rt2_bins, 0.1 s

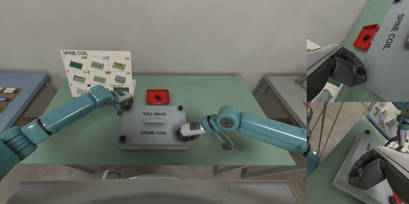R 306 -149 104, 0 -1 -100, 12 99 -1, 19, tips 15 28 124, 24 60 126, 6 63 125. L 484 143 104, -1 1 -100, -87 49 1, 19, tips 15 -30 124, 24 -62 125, 6 -64 125. Base. Head 0 53. Camera 101 1 667, 60 0 -80, 0 -100 0

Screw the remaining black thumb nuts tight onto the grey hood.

0 128 128 128 128 129 95 244 128 128 128 128 128 128 128 128 128 128 128 128 128 127 94 245 128 128 128 128 128 128 128 128 128 128 128 128 128 128
